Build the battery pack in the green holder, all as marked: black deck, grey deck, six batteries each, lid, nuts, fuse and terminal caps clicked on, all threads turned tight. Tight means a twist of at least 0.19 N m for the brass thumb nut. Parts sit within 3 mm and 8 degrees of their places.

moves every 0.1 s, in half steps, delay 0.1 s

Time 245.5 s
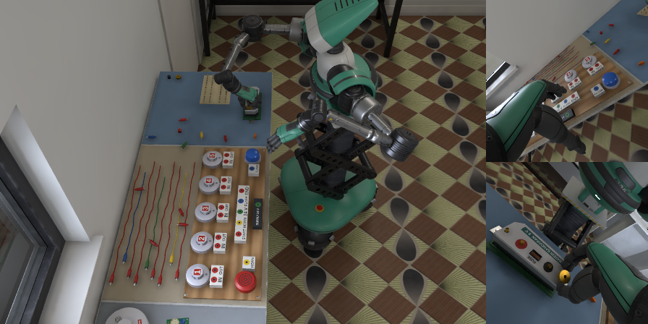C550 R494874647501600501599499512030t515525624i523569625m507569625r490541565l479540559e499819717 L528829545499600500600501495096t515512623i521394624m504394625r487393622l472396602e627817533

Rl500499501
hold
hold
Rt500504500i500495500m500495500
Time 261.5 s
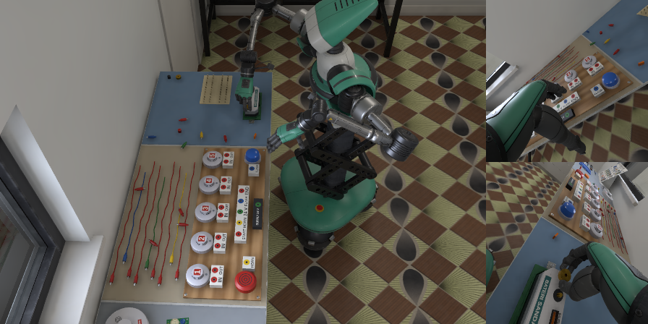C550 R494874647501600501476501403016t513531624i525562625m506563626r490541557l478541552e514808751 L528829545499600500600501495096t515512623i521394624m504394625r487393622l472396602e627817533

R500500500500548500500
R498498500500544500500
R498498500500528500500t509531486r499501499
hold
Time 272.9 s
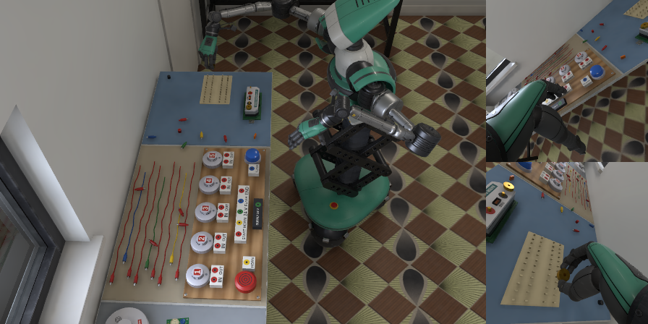C550 R452862706500600501472501404018t515531624i524564625m506563624r490542556l478542551e534816756 L548829549499600500600501495096t515512623i521394624m504394625r487393622l472396602e648816537

R569500461499428496500
R569500461500426498500
R569500461500426498500
R569500461501428498500
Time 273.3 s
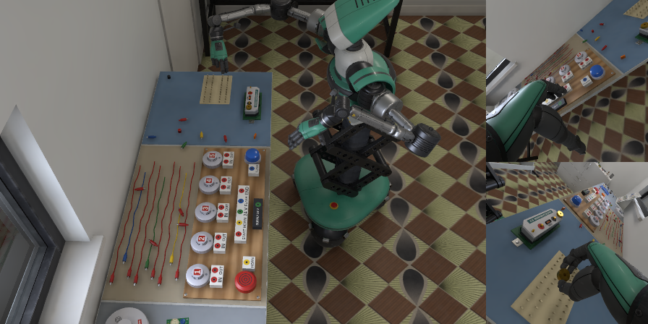C550 R466862699501600501523501403018t515531624i524564625m506563624r490542556l478542551e532817754 L548829549499600500600501495096t515512623i521394624m504394625r487393622l472396602e647816537

R567500463501428498500e484496475
R567500461500426498500e486492475
R567500461500426498500
R565500462502428500500t503515496m500494499r500501499
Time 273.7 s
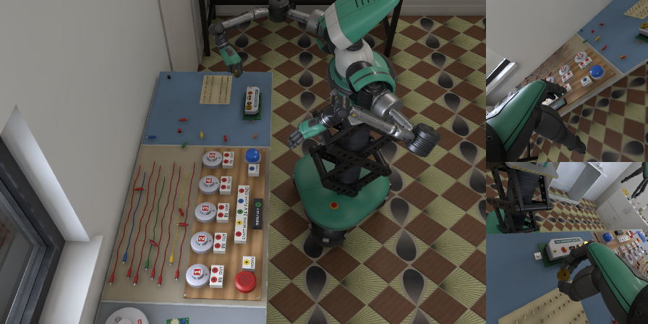C550 R480862691501600502569501428018t515531624i524564625m506563624r490542556l478542551e529817750 L548828549499600500600501495096t515512623i521394624m504394625r487393622l472396602e648816537

R563502464502430500500
R553510471500444498500
R538518478500460498500
R520514489500478498500
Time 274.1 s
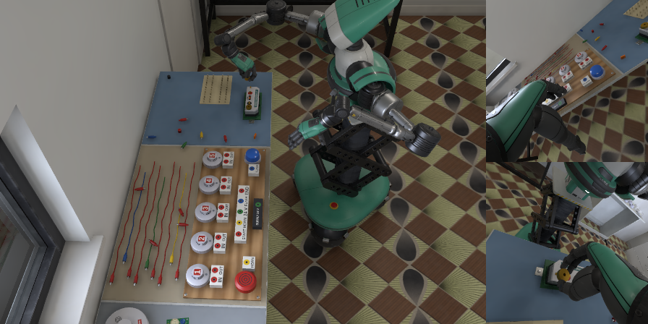C550 R493863684500600502595501468018t516531624i524564625m507563626r490543556l478542551e527817745 L548829549499600500600501495096t515512623i521394624m504394625r487393622l472396602e648816537

Re497494495
hold
hold
R500500500
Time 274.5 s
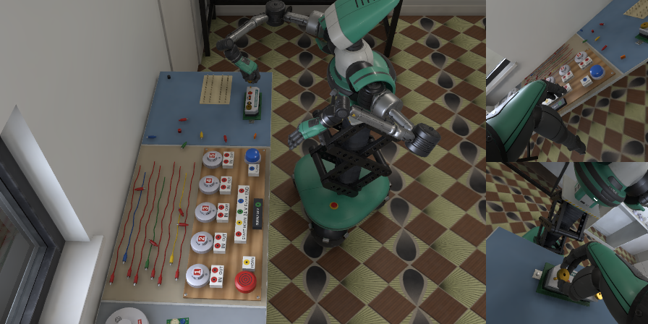C550 R495865682501600502598500478018t516531624i524564625m507563626r490543556l478542551e526817743 L548829549499600500600501495096t515512623i521394624m504394625r487393622l472396602e647816537

R500504500
R500508500
R500510500
R500512500
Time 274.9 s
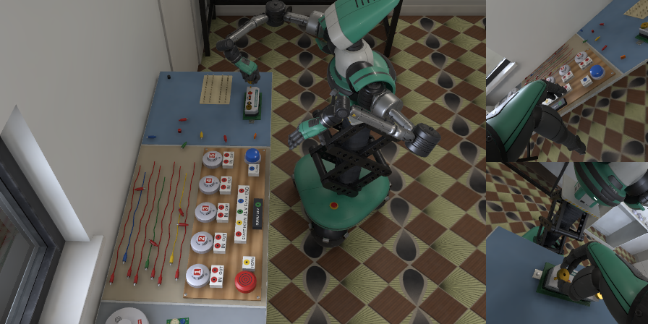C550 R495866682501600502597500477018t516531624i524564625m507563626r490543556l478542551e526818743 L548829549499600500600501495096t515512623i521394624m504394625r487393622l472396602e647816537

R500512500
R502512500500500502500t501515496m499494497
R500510500
R500510500
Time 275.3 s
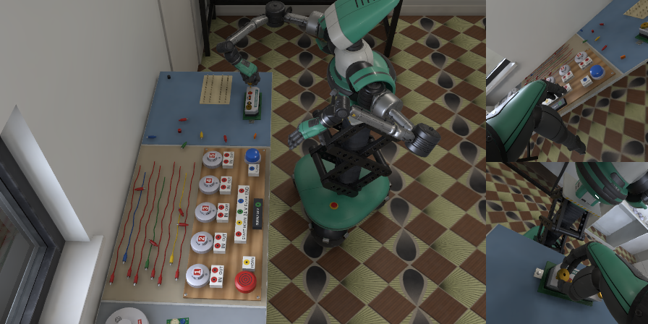C550 R495869682500600502597500477018t516531624i524564625m506563625r490543556l478542551e526819743 L548829549499600500600501495096t515512623i521394624m504394625r487393622l472396602e647816537

R500510500
R500512500
R500512500
R500512500
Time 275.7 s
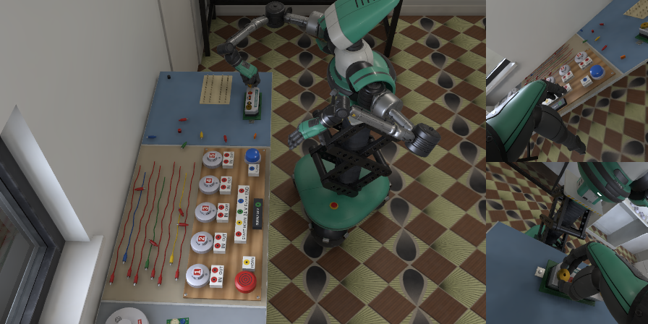C550 R495871682500600502597501477018t515531624i524564625m506563625r490543556l478542551e526820743 L548829549499600500600501495096t515512623i521394624m504394625r487393622l472396602e647816537

hold
hold
R500500500502520500500
R498500500500544500500
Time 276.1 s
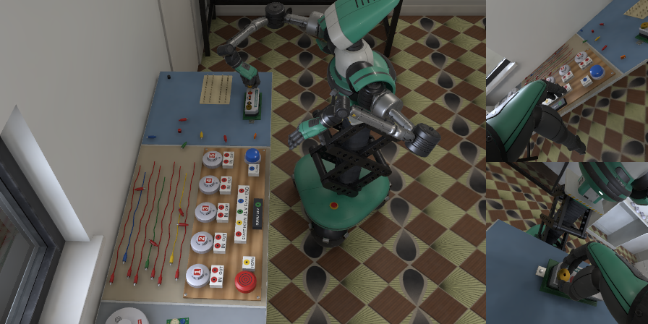C550 R495873682500600502597500478018t515531624i524564625m506563625r490543556l478542551e526820743 L548829549499600500600501495096t515512623i521394624m504394625r487393622l472396602e647816537

R499500502500570500500e528498549
R499500504500584502500
R499498506500592502500
R498500507499594502500
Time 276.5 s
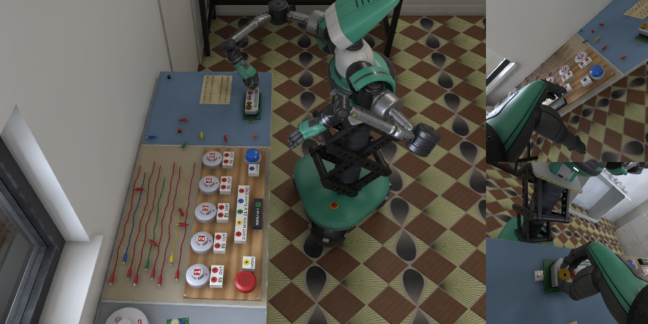C550 R495873682501600503578502438018t514531624i524564625m506563625r490543556l478542551e531820752 L548828549499600500600501495096t515512623i521394624m504394625r487393622l472396602e648816537

R498500507499594502500e559494566
R499500506499594502500
R500500508500594502500
R500500508500594502500
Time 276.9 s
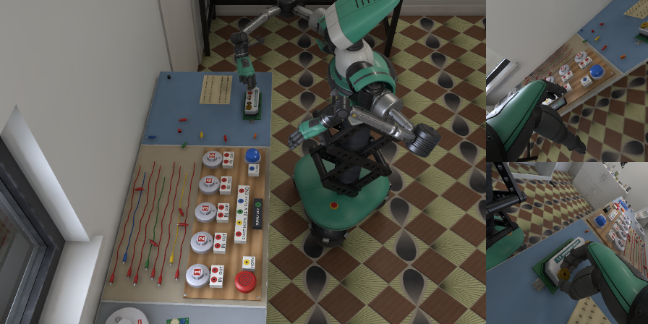C550 R496873683501600503522502402018t514532624i524565625m506564625r490543556l478542551e543820765 L548829549499600500600501495096t515512623i521394624m504394625r487393622l472396602e648816537

R500500508499594502500
R502500508499594502500
R502500508500592502500t502512496i498488497m500491497
R503500505500592502500e509492504
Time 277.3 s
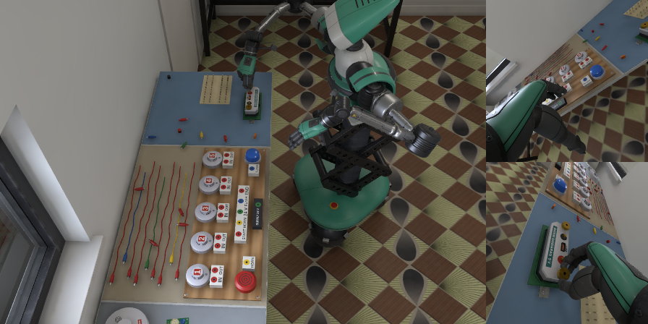C550 R496873683501600502456502410018t515533624i525566625m506565625r490543556l478542551e553819773 L548829549499600500600501495096t515512623i521394624m504394625r487393622l472396602e647816537

R503502505500594502500
R503502505500594502500
R503502503500596502500
R503502503502596501500e438492455
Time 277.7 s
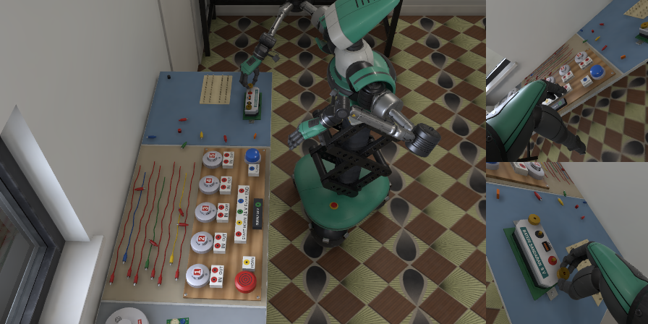C550 R496873683501600500410501456017t516533624i525566626m506564625r490543556l478542551e552818773 L548829549499600500600501495096t515512623i521394624m504394625r487393622l472396602e648816537

R504502501502594500500
R504500501502588500500
R503500503502558501500t499512495m500493497
R503500503
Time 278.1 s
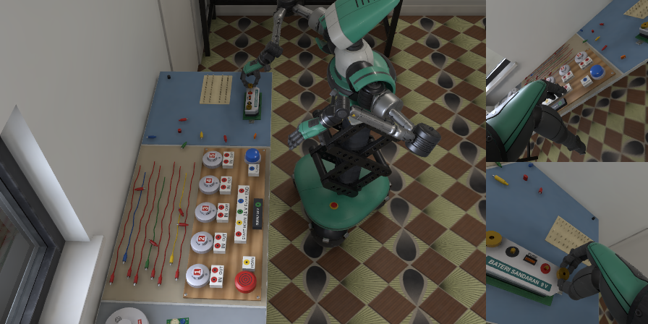C550 R497873683500600499402500521017t517532624i525565626m506563625r490543556l478542551e539817762 L548829549499600500600501495096t515512623i521394624m504394625r487393622l472396602e648816537

hold
hold
R502498501500500500500
hold
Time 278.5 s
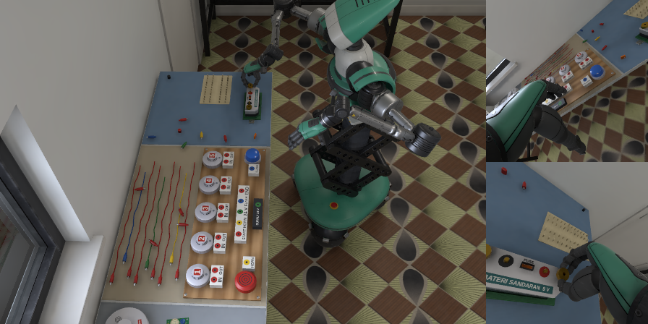C550 R497873683499600499405499531018t516531623i525565626m506563625r490543556l478542551e537818759 L548829549499600500600501495096t515512623i521394624m504394625r487393622l472396602e648816537

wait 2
R503500503502498500500t500511497i498491497m500495498
R503502503503488497500t500505499i499496499m500498499
R500502502503446497500t500499500i500501500m500501500
R498504499502404500500t500499500i500501500m500501500
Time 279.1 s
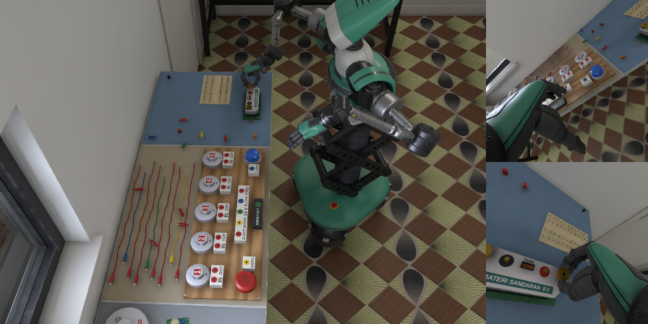C550 R497873683499600500404499529018t516531623i525565625m506563625r490543556l478542551e537818760 L548829549499600500600501495096t515512623i521394624m504394625r487393622l472396602e648816537

R498502500500386500500t500498500i500502500m500502500
R498500500500388500500t500498500i500502500m500502500
R500498500499394502500t500497500i500502500m500504500
R500498500499400502500i500502500e532494521
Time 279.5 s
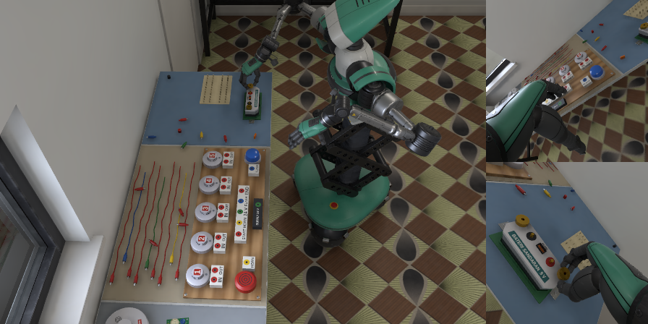C550 R497874683501600501409502458023t516529624i525568626m506566625r490543556l478542551e550819772 L548828549499600499600501495096t515512623i521394624m504394625r487393622l472396602e648816537

R498498500499406502500t500499500m500502500
R496496501498408500500
R498498500498408500500t500499500i499500500m500501500r500499504l501498502
R498498500498404500500t500498500l500499502
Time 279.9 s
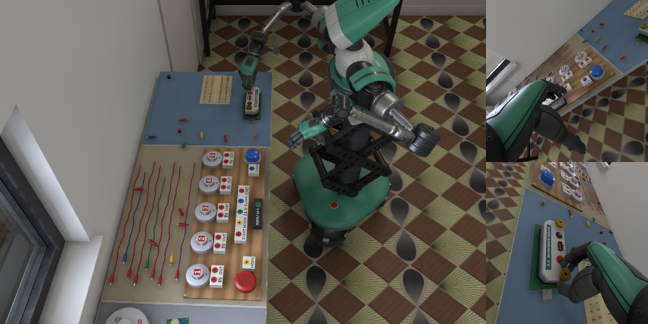C550 R497874682501600501456501410028t516527624i525570626m506569625r490543556l478542551e553819773 L548829549499600500600501495096t515512623i521394624m504394625r487393622l472396602e648816537

R500500500500392500500t499498501r500497504l501497503
R500500498500380498500r500499505l500499505
R500500498500376498500r500499505l500500503e420502423
R500500498502376500500t500499500r500500504l500500503
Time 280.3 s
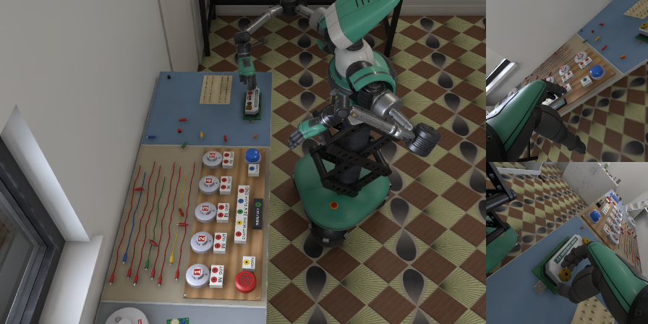C550 R496873683501600501531501405030t515525624i524570626m506569625r490540561l478539555e542820765 L548828549499600499600501495096t515512623i521394624m504394625r487393622l472396602e648816537

R500498500502376501500
R502500500502376500500r500500502l501500502e438498406
R502500500504376499500
R500500498504394501500e464482426
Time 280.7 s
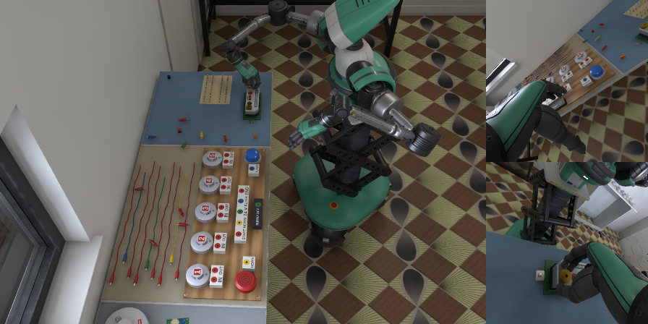C550 R496873683501600500593499464031t515524624i524570626m506569625r490540565l478539558e528820747 L548829549499600499600501495096t515512623i521394624m504394625r487393622l472396602e648816537

R500500500504440501500l500499501
R499498502502480501500
hold
hold
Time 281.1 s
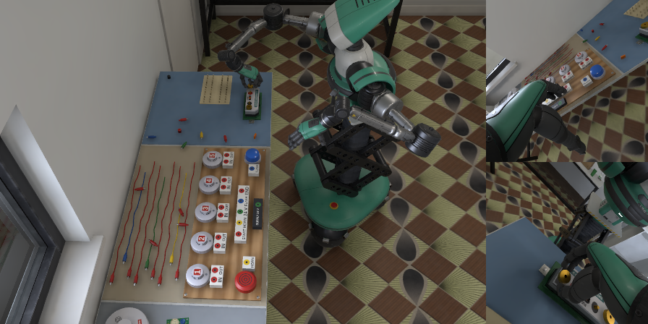C550 R496873683500600502599499512031t515524624i524570626m506569625r490540566l478539559e523818738 L548829549499600500600501495096t515512623i521394624m504394625r487393622l472396602e648816537

hold
Rt500501500i500497500m500499500
R500500500500502500500t500507500i500492500m500493500
R498500500500504500500t500512500i500488500m500489500
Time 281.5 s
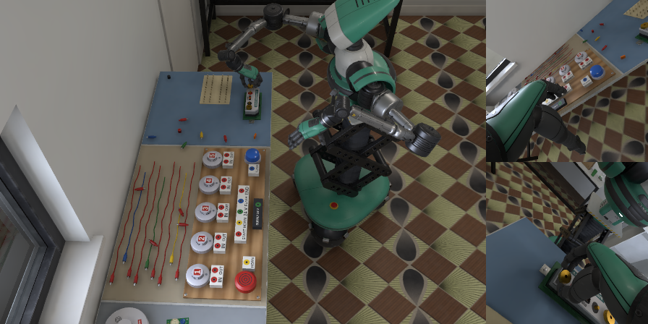C550 R496873683500600502599500512031t515524624i524569626m506569625r490540566l478539559e523818738 L548829549499600500600501495096t515512623i521394624m504394625r487393622l472396602e648816537

R498500500500508500500t500511500i500493499m500490500
R500500500500520500500t500501500i499498500m500499500
R500502502500538502500t501506497i499497498m500496497r500500499l501501499
R499502502500564502500t502513495i498494498m500493496r500500497l501501497e518500539
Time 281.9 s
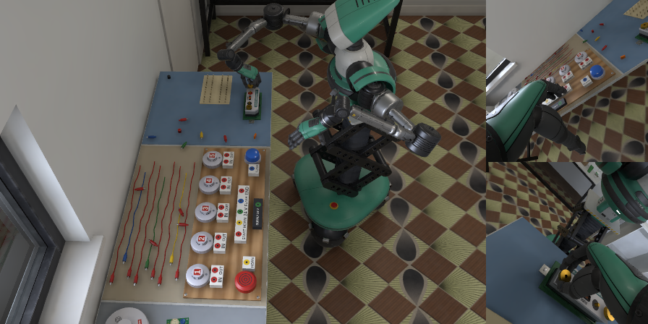C550 R496873683500600502600500505019t515529626i524562626m506564627r490540566l478539559e524819739 L548829549499600500600501495096t515512623i521394624m504394625r487393622l472396602e648816537

R499500502500584502500t502518494i499492497m500491496
R499498502500592502500r500500497
R499498502499594502500i499492497r500500497l500500498e544500570
R499498502499594502500m499490496l500500498
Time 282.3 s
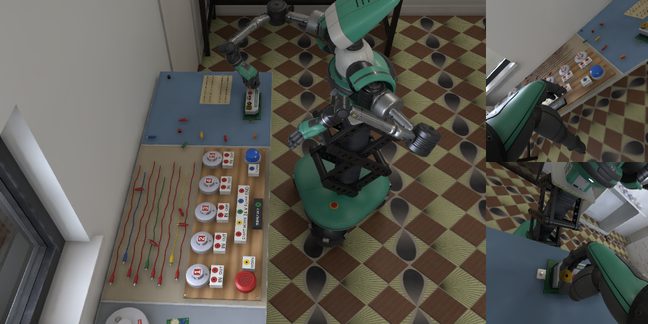C550 R496874683500600503588502453017t515530624i524561625m507564625r490540563l479540557e529819749 L548829549499600500600501495096t515512623i521394624m504394625r487393622l472396602e648816537

R499498504498594500500i498492498r500500497l500501498
R499498504499594502500r500500497l501501498e559494564
R499500504499596502500
R499500504499596502500t502515496m500489496r500501497l500501498
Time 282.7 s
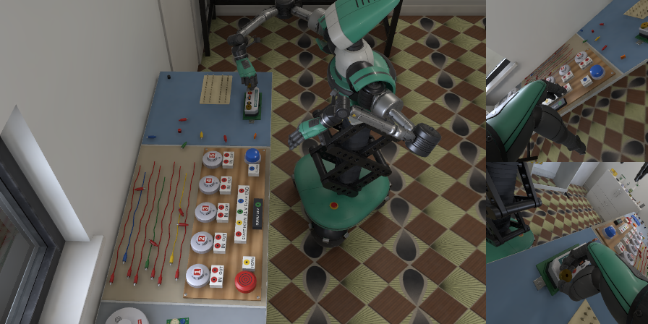C550 R496874683501600503540502408017t515531624i524561626m506565625r490540560l479540554e540819762 L548829549499600500600501495096t515512623i521394624m504394625r487393622l472396602e648816537

R497500505500594502500
R497500505500594502500
R499500506500594502500t502514496i498490497r500501499l500501499
R499500506499594502500
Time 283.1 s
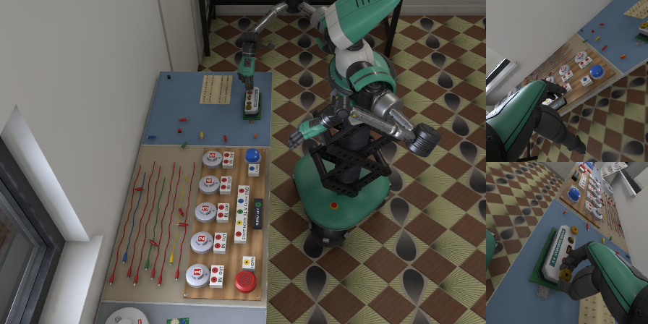C550 R496874682502600503473503404017t516531624i524562626m506565626r490541557l478541552e550818771 L548829549499600500600501495096t515512623i521394624m504394625r487393622l472396602e648816537

R499502504500594502500e507494504
R501502504500596502500r499501499
R499500504500596502500
R499500504500596502500t499513495
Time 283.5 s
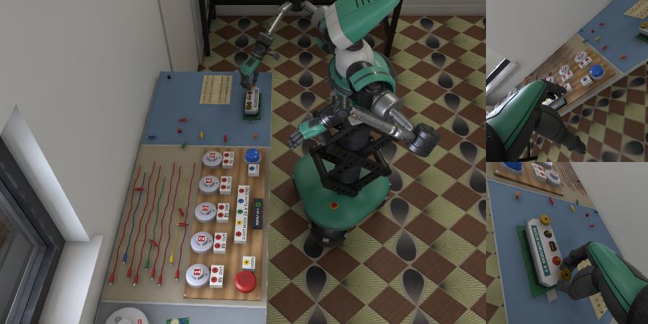C550 R497874682502600501419502442017t517532624i525562626m506565626r490542557l478542551e552817773 L548829549499600500600501495096t515512623i521394624m504394625r487393622l472396602e648816537

R499502504502596501500e440488455
R501502504502596501500
R501500504502588501500
R501500504502558501500
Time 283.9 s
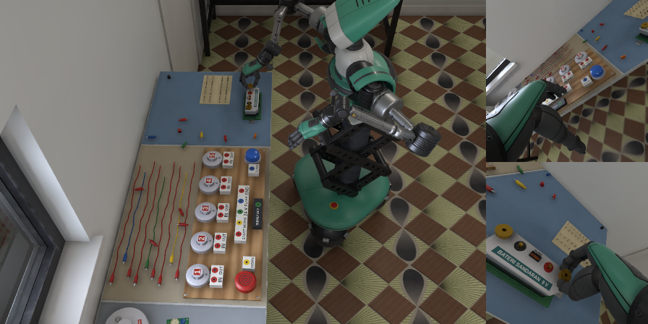C550 R496874682501600499400501506017t517531624i525562626m506564625r490542556l478542551e541816764 L548829549499600500600501495096t515512623i521394624m504394625r487393622l472396602e648815537

R501500504
hold
hold
R500500502500500500500
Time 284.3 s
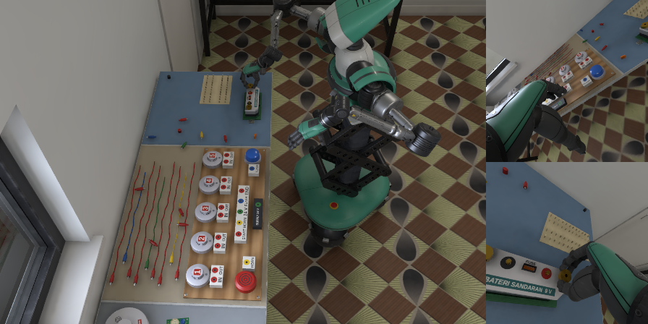C550 R496874682500600500405500531017t516530624i524561626m506563625r490542556l478542551e536816758 L547829549499600500600501495096t515512623i521394624m504394625r487393622l472396602e648815537

Rt499516495i498492497
hold
hold
R500500500500500500500
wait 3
Rt499515496i499493498m500491496
R503500503502498500500t499507498i499497499m500496498
R503500505502488500500t501500500i500501500m500500501
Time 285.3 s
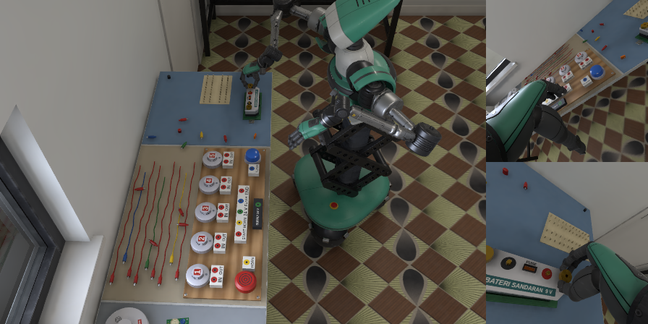C550 R496874682499600499405500531017t515530624i524560625m506563625r490542556l478542551e536816758 L548829549499600500600501495096t515512623i521394624m504394625r487393622l472396602e648815537

R503500505502448500500t500499500m500501500
R503498505502406500500t499498500i500501500m500502500
R503498505500390500500t499498500i500501500
R503498503498392500500t499497500i500502500m500503500
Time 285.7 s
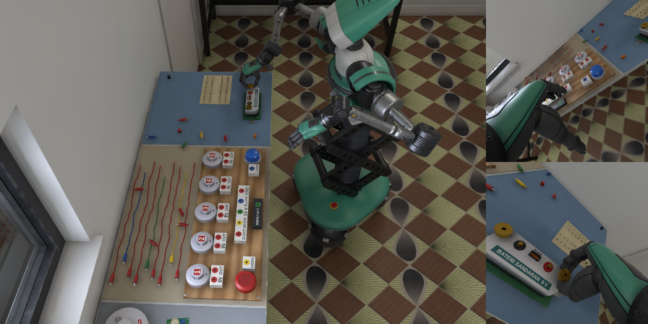C550 R496874682501600501401501487022t516528624i524564626m506565625r490542556l478542551e543817766 L548829549499600500600501495096t515512623i521394624m504394625r487393622l472396602e648815537

R500498502498398500500t500497500i499505499m500504500r500498503l500499501
R500498500499404502500i499505499r500498506l501497503e532494521
R498496500499410502500t500499500r501498506l501497505
R496496501498410500500i500501500r500500503l501498505
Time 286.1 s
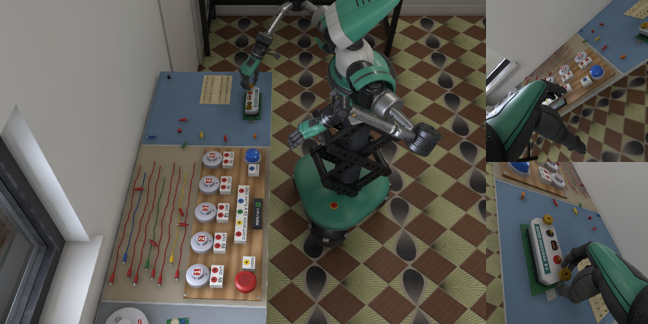C550 R497874682500600501434501425030t515525624i524570625m506569625r490540560l478540553e554818774 L548829549499600500600501495096t515512623i521394624m504394625r487393622l472396602e648815537

R498498500498410499500r500500502
R498500500498406499500r500500502l500500503
R500500500500394500500i500499500
R500500498500382500500r500500502
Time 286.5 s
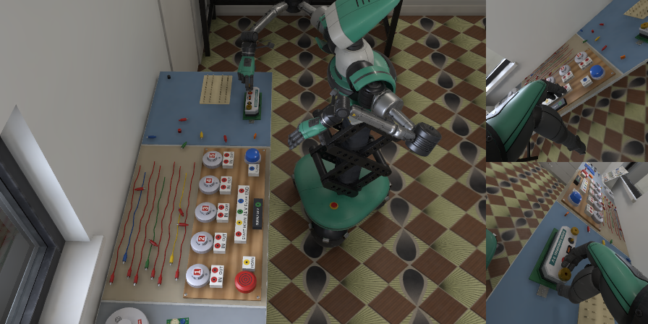C550 R496874683501600501495501400031t515524624i524570625m506570625r490540563l479539558e550818771 L548828549499600499600501495096t515512623i521394624m504394625r487393622l472396602e648816537

R500498498500376500500r500500502l500500501e420502425
R500500498500376498500r500500502
R500498500502376500500
R502502500502376500500e439496408
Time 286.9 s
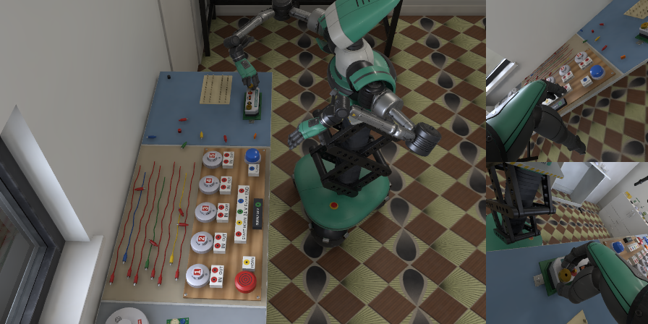C550 R496874683501600500574500432030t515524624i524569625m506570625r490540566l478539559e535819757 L548829549499600499600501495096t515512623i521394624m504394625r487393622l472396602e648815537

R500500500502376501500
R498500500504386501500
R500500500504430501500
R500500500
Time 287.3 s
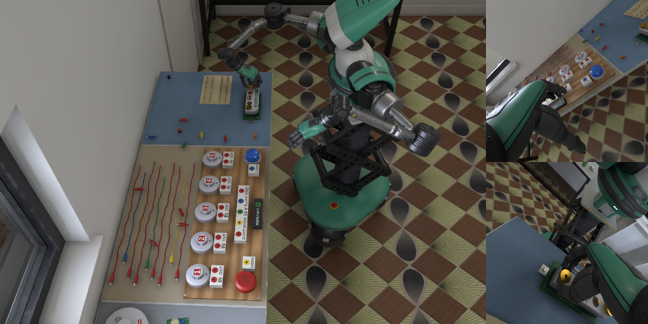C550 R496874683501600501600499508030t515524624i524569625m506570625r490540566l478539559e524819740 L548829549499600499600501495096t515512623i521394624m504394625r487393622l472396602e648815537

R500498502502496501500
hold
Rt500502500i500497500m500497500
R498500500t500508500i500491500m500491500
